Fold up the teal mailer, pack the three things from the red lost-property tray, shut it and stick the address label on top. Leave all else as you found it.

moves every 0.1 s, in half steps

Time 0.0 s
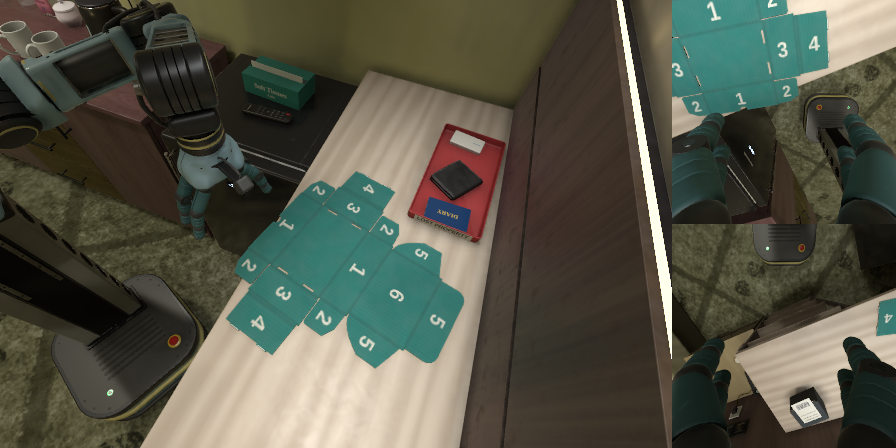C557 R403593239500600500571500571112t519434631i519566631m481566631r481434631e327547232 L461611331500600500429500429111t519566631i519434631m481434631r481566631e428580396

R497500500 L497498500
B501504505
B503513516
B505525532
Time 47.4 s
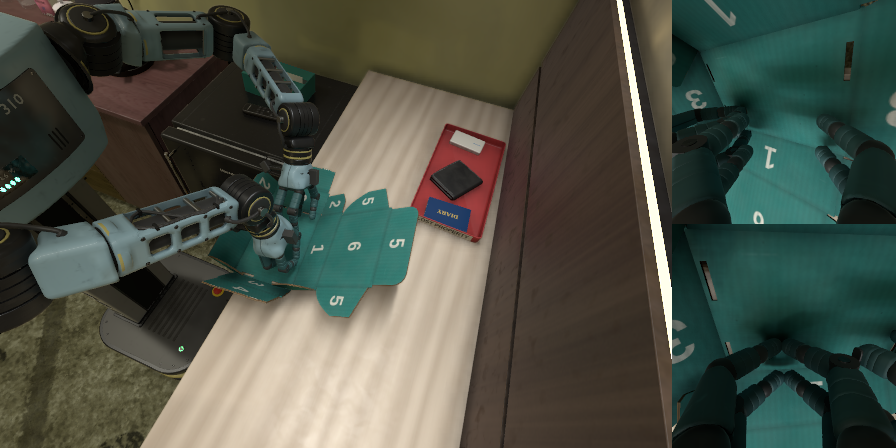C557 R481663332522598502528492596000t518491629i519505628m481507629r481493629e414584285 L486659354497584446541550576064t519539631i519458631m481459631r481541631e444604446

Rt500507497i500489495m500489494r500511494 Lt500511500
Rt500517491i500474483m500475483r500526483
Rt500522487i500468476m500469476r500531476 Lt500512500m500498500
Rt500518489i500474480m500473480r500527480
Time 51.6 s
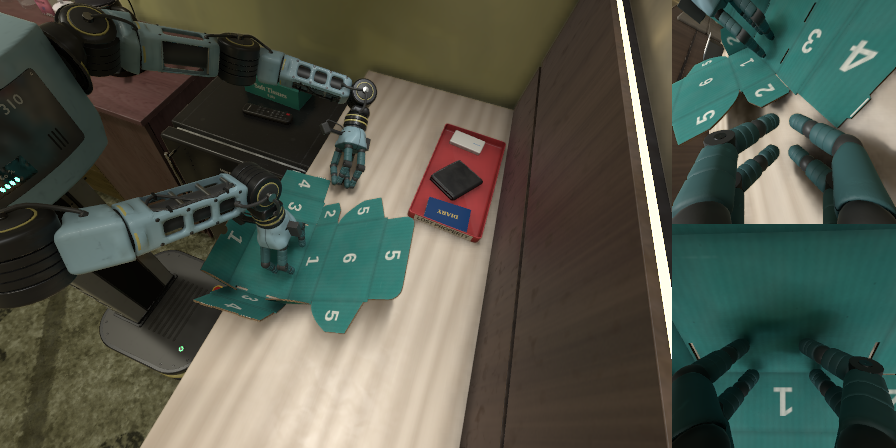C557 R482664334518598492529502596047t518459630i519522628m481535631r481465631e415587294 L513660385481553417462574556008t519513631i519488631m481488631r481513631e450611432

Rt501501501r500496500 L494484481
Ri500516503m500503500 L489480467
Ri500516503r500498500 L484486457
L482500453500498500500
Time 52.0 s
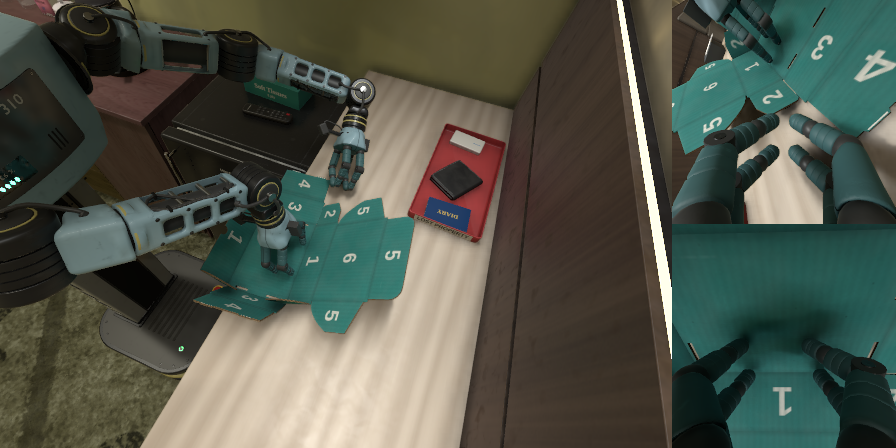C557 R482664335518598493529502596050t518458631i519525629m481539631r481461631e415587294 L512658380481553417462573556008t519513631i519488631m481488631r481513631e448611436

Rm500501500 L481514457
L482518460
Rt500501500r500499500 L483514456
L483506456
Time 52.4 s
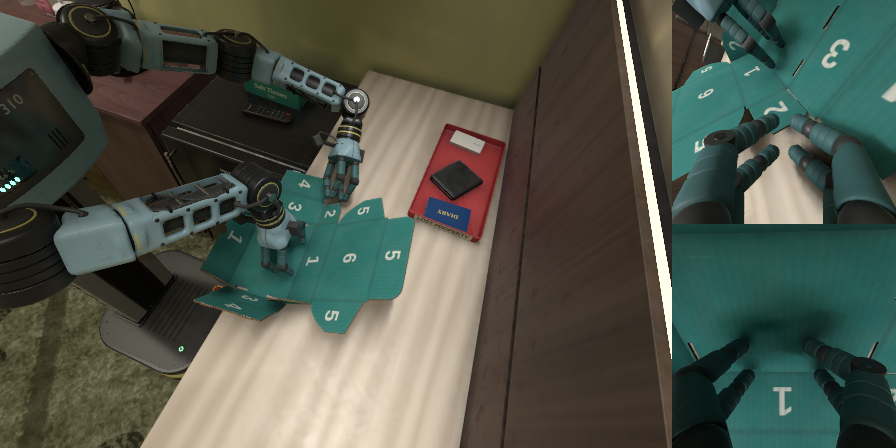C557 R482664335518598493529501596050t518458631i519525629m481540631r481460631e415587293 L509660374482553417461573556008t519513631i519488631m481488631r481513631e447612437

Ri500516502 L482500460
L477494474
L468488487e485486531
L459480495
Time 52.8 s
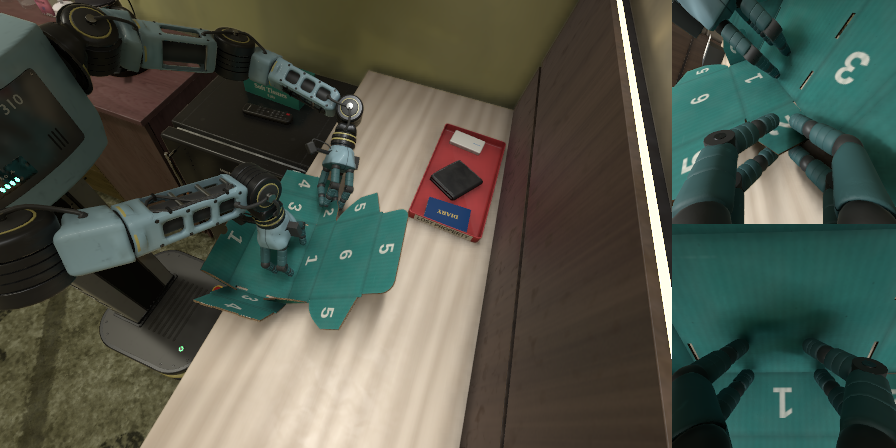C557 R482664335518598493529501596051t518458630i519526629m481540631r481460631e415587293 L505659367482553417461573556008t519513631i519488631m481488631r481513631e445612440

Rm500501500 L453472496
L453468494
L454468485
L456474476
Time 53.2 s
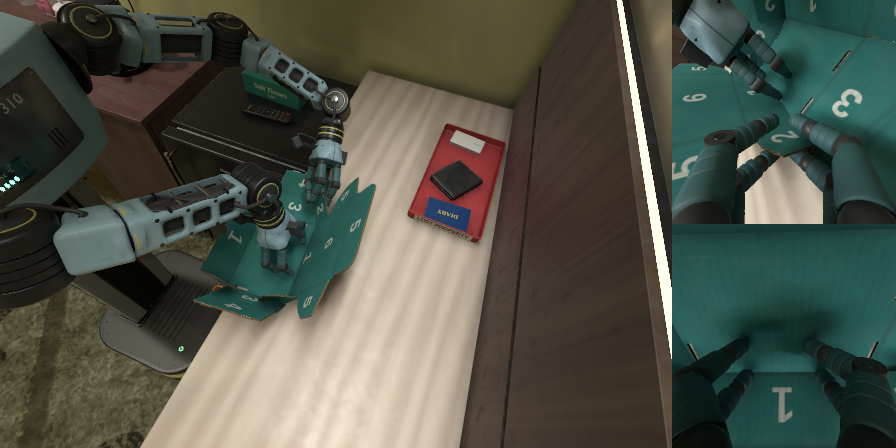C557 R482664335518598493529501596051t518458630i519526629m481540631r481460631e415587293 L497654366483554417461573556008t519513631i519488631m481490630r481513631e441608448

L459480468m500497501
L465488460m500496501
L472494453
L481502447m500495501
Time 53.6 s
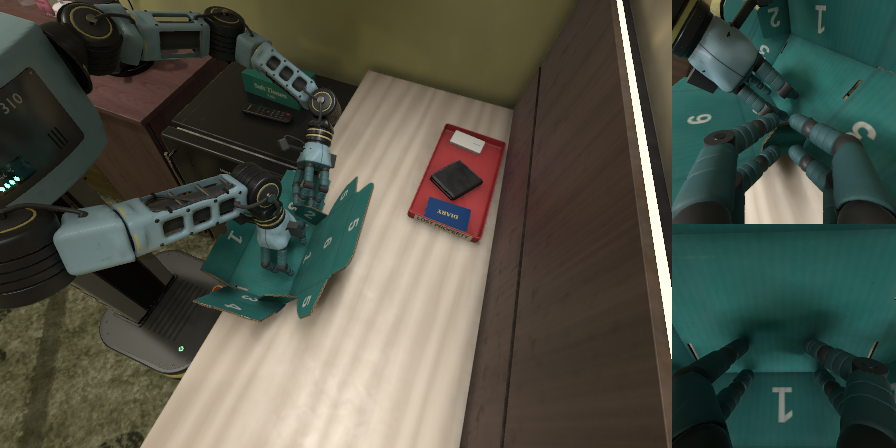C557 R482664335518598493529501596051t518458630i519526629m481541631r481460631e415587293 L491652360483553417461573556009t519513631i519488631m481489630r481513631e440607450

L488508445
L497514446m500496502
L500520451
L503520465m500490506
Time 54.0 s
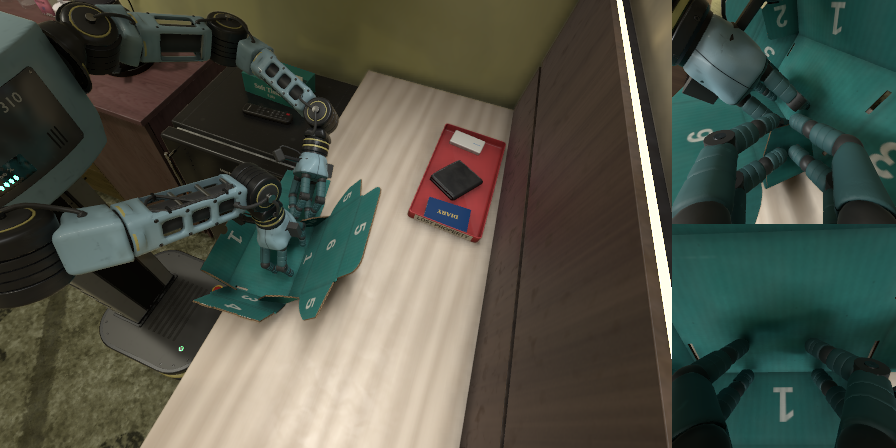C557 R482664334518598493530501595053t518459630i519528629m481536632r481460631e415587293 L490652353483553417461574555009t519513631i519488631m481498625r481513631e442608446

L501506491m500483509
L502494518m500480509
L509488543m500477510
L517486562m500477509
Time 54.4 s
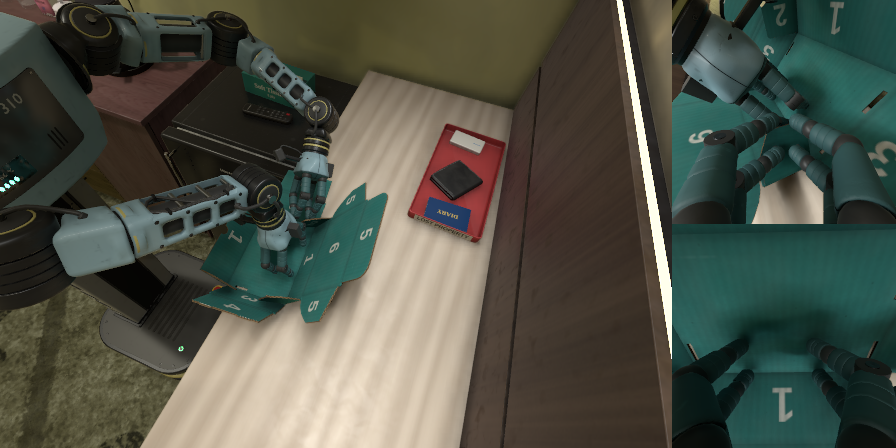C557 R482664334518598494530500595055t518458630i519529629m481539632r481460631e415587293 L490652355483554417461573556009t519513631i519488631m481488631r481513631e441608448

L527490573m500484505
L532498569m500492502
L534502556m500503499
L527502539m500511496
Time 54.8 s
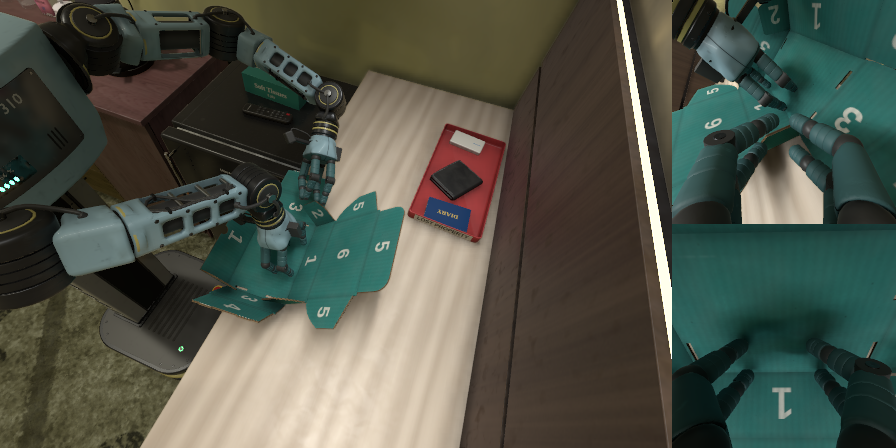C557 R482664334518598493530501595055t518458630i519529629m481540631r481460631e415587293 L495651367482553417461574555009t519513631i519488631m481475635r481513631e440606450

L515502520m500512496
Lm500509497
hold
hold
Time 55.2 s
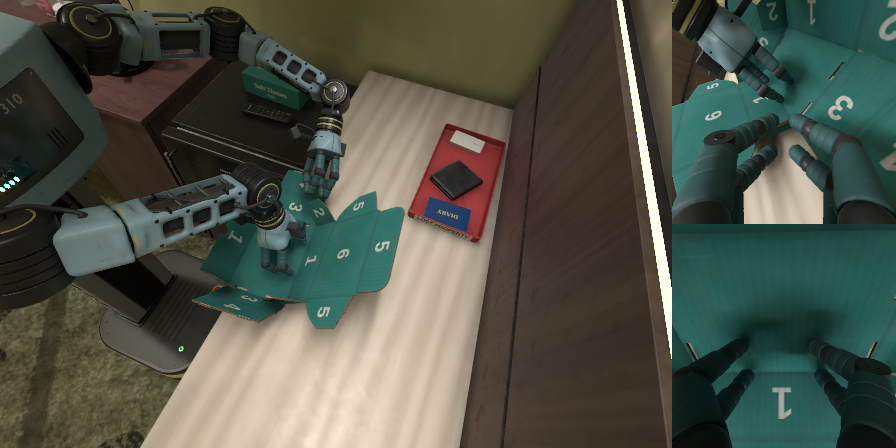C557 R482664334519598493530501595055t518458630i519529629m481541631r481460631e415587293 L497651369482553417461574556009t519513631i519488631m481486632r481513631e440606450

L482500514501500488500
L465498529501502474500
L451500541501504464500
L449502544500504458500
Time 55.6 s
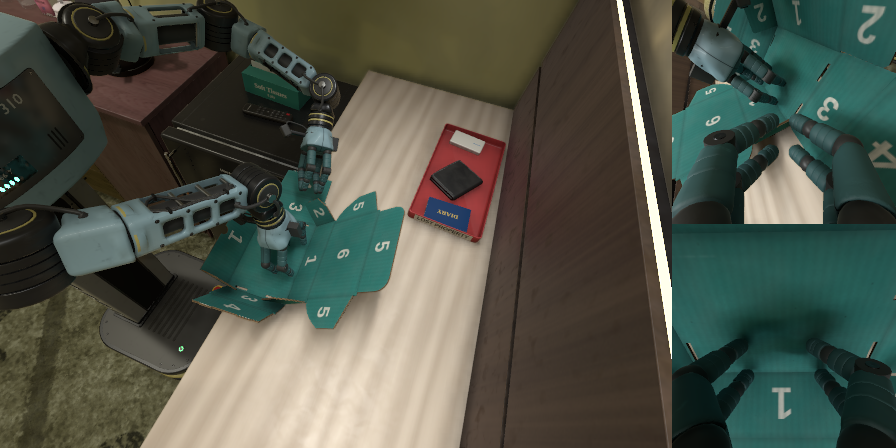C557 R482664334518598493530501595055t518458630i519529629m481541631r481460631e415587293 L492651374488556418471577556009t519513631i519488631m481487631r481513631e435602456

L450506543501506457500
L454510541501506457500
L457514540501506457500
L458518539501506457500
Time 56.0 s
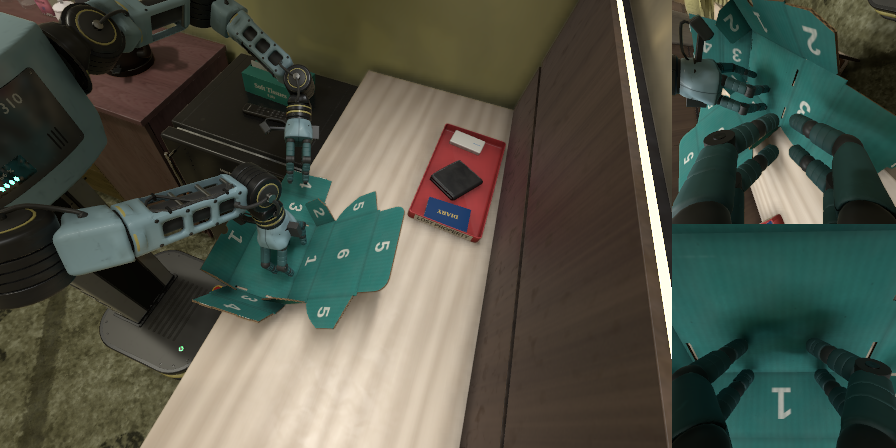C557 R482664335519598493530501595055t518458630i519529629m481541631r481460631e415587293 L484652381501557418494582557009t519513631i519488631m481487631r481513631e424593465

L457520536501504457500
L457520533501504457500
L455522532501504457500
L451522527503506458500
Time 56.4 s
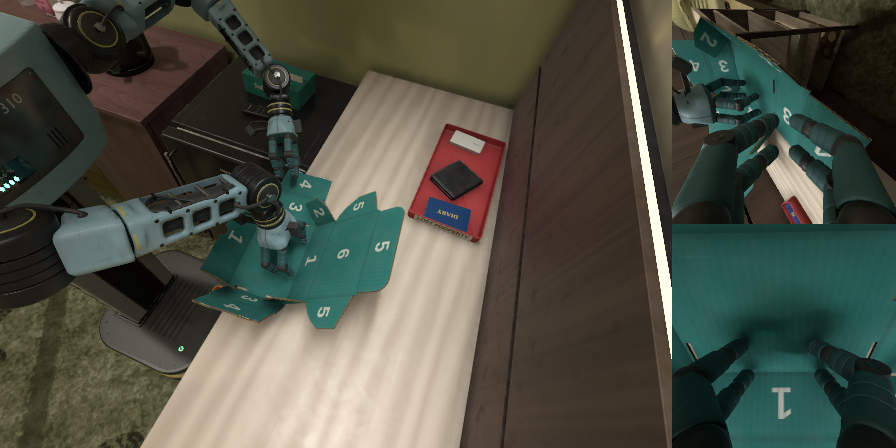C557 R482664335519598493530501595055t518458630i519529629m481541631r481460631e415587293 L477656387515556418517580558009t519513631i519488631m481487631r481513631e417584469

L447522523503506458500
L443518518503506458500
L444516514502504462500
L449512503500504468500
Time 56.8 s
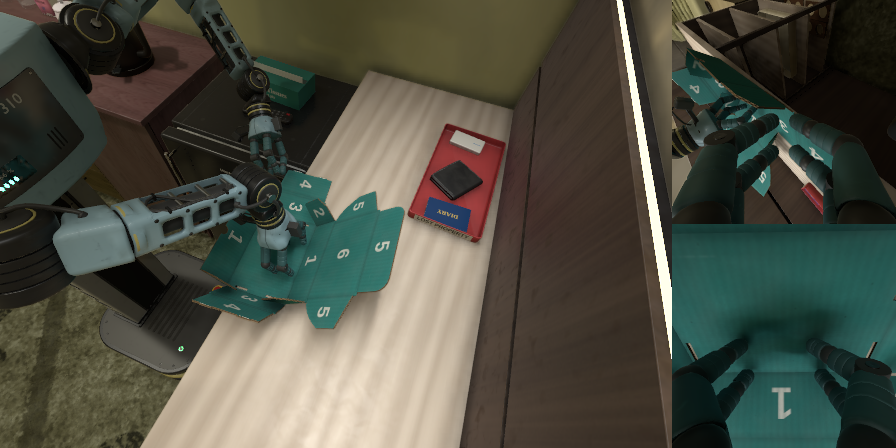C557 R482664335519598493530501595055t518458630i519529629m481541631r481460631e415587293 L469659390525553419535573558009t519513631i519488631m481487631r481513631e409580471

L461508482
L474504464500502490500
L487498459
L498494462
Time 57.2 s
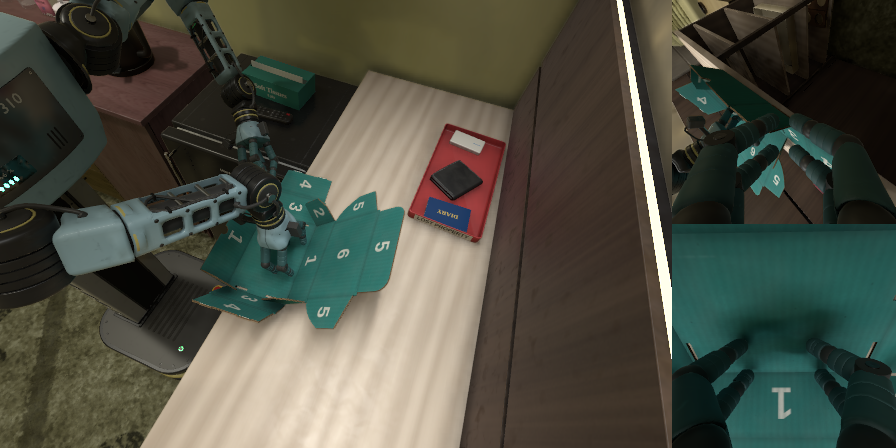C557 R482664335519598493530501595055t518458630i519529629m481541631r481460631e415587293 L462660386530550418544569558009t519513631i519488631m481487631r481513631e406582472

L513484468
L527474473
L536470474
L541470470
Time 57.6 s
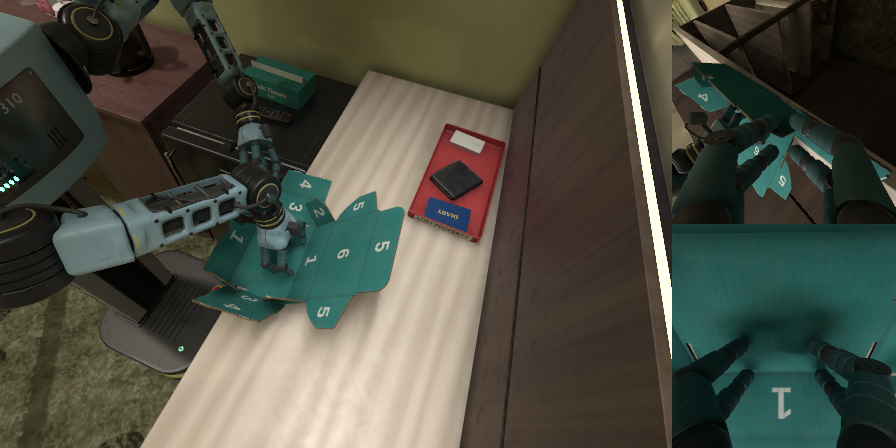C557 R482664335519598493530501595055t518458630i519529629m481541631r481460631e415587293 L466656381530550419544568558008t519513631i519488631m481487631r481513631e410582471

L538474463
L535478458
L525484451500500500500i500497501
L517488446
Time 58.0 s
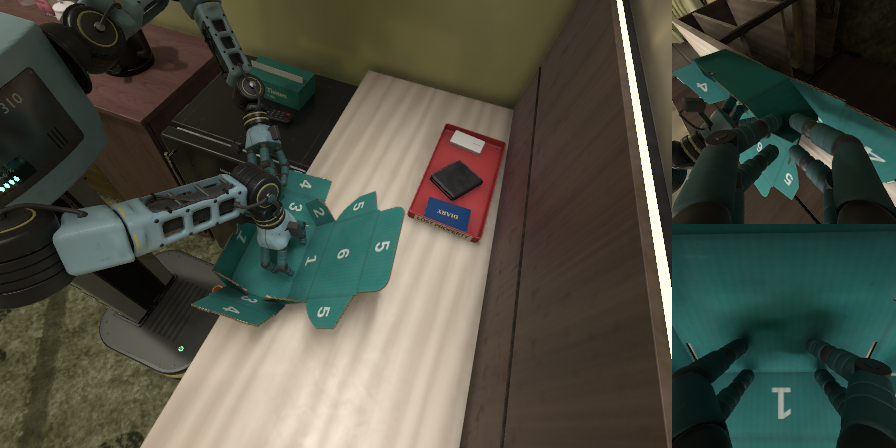C557 R482664335519598493530501595055t518458630i519529629m481541631r481460631e415587293 L471653376529550418544568558006t519513631i519490630m481487631r481513631e416583469

L505494442i500495502
L493498444
L486502451i500494502
L485504462500498500500
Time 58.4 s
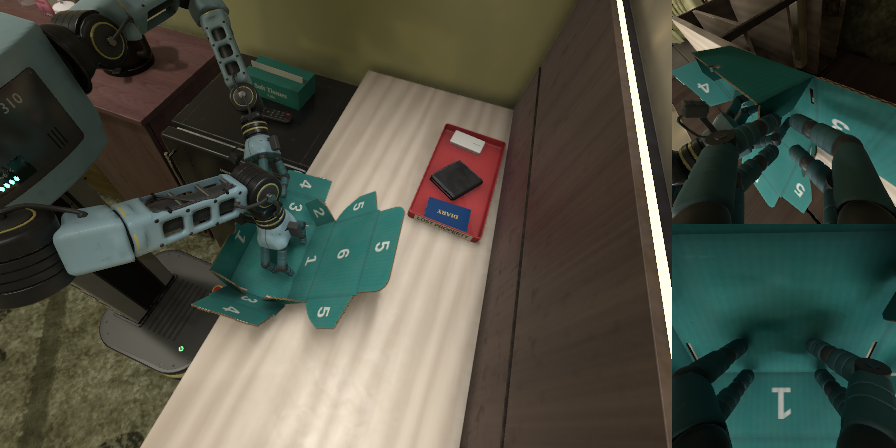C557 R482664335519598493530501595055t518458630i519529629m481541631r481460631e415587293 L472652367529550419544568558007t519513631i519489631m481487631r481513631e421586467

L482506467
L476510468i500496501e541472473
L473514469e546474466
L484506484i500498500e520488485
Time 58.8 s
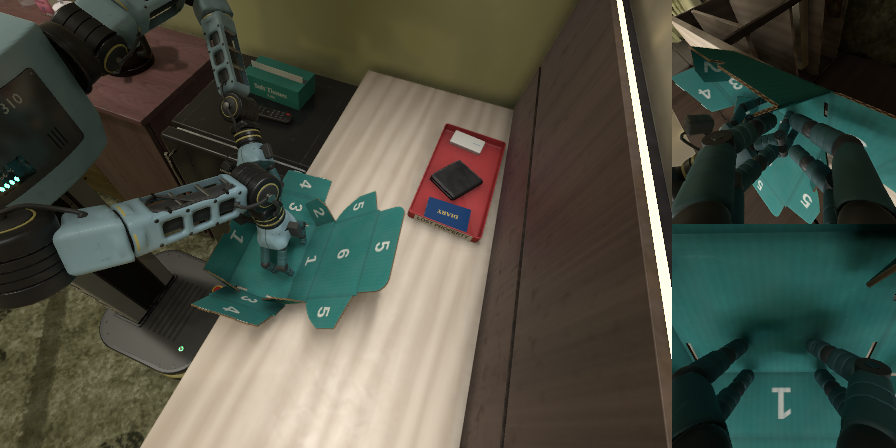C557 R482664335519598493530501595055t518458630i519529629m481541631r481460631e415587293 L469653362530551419544568559011t519513631i519485632m481487631r481513631e428582463

L505494506i500499500
L520484524
L520486527i500501500
L513490524
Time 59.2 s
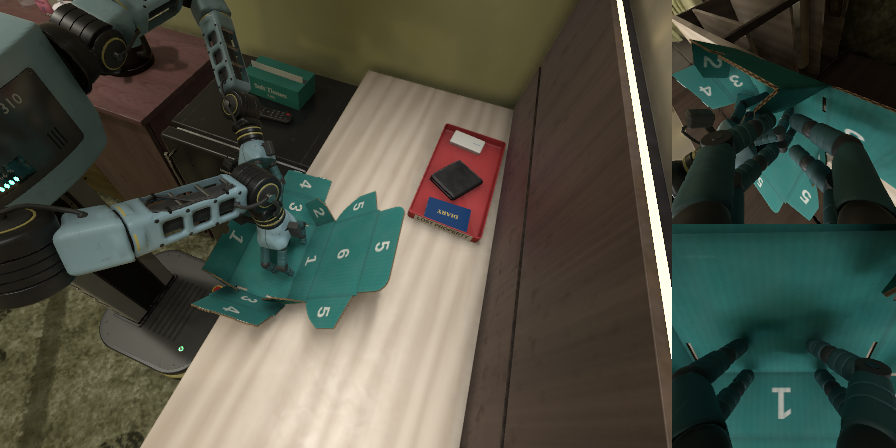C557 R482664335519598493530501595055t518458630i519529629m481541631r481460631e415587293 L470652363530550419544568558011t519513631i519485632m481487631r481513631e423585466

L509494521
L511494523i500501500
L510494524i500501500
L510494534
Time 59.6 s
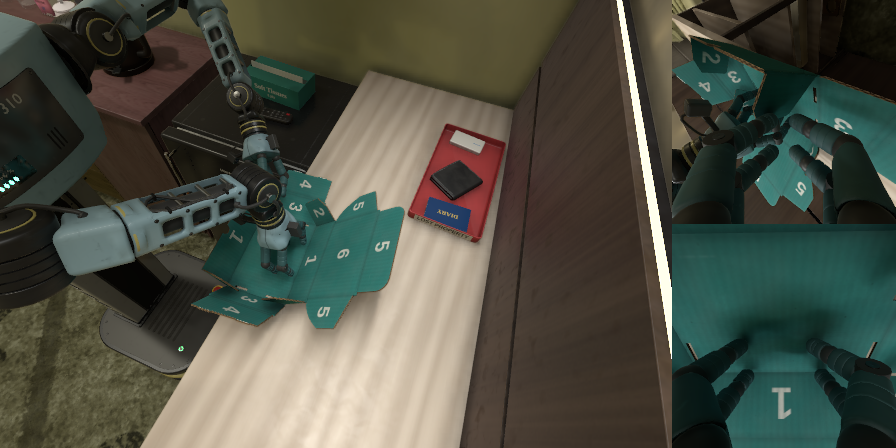C557 R482664335519598493530501595055t518458630i519529629m481541631r481460631e415587293 L471651366530550419544568558010t519513631i519486631m481487631r481513631e420585468

L510496551i500501500
L509496563
L503498561
L499498546498500499500
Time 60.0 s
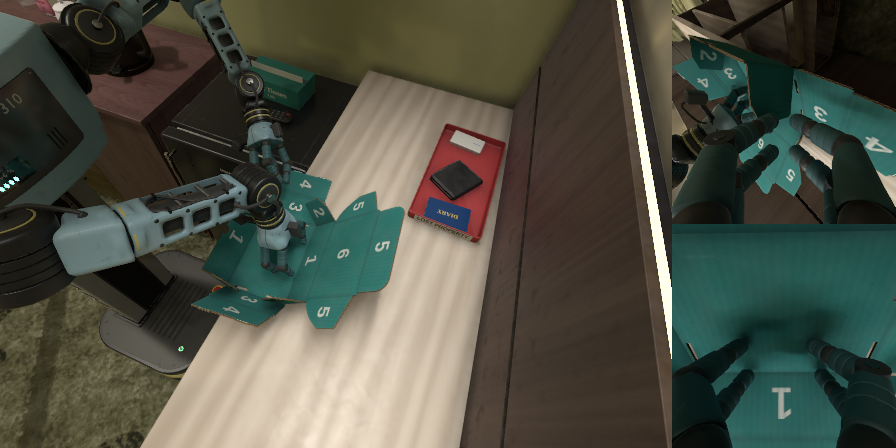C557 R482664335519598493530501595055t518458630i519529629m481541631r481460631e415587293 L473650377530550419544568558009t519513631i519487631m481487631r481513631e414582470

L499500526
hold
hold
hold
